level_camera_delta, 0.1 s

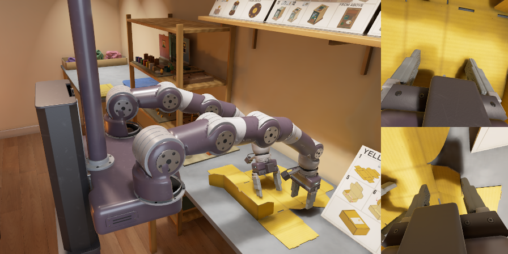R 430 701 935, 5 100 7, 46 4 -89, 63. L 336 736 1037, 20 88 -42, -91 0 -42, 89. Base. Camera 756, 1 40 92, 100 -2 0

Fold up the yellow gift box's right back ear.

R498504505503500501497 L499511496499500499501 B500500500
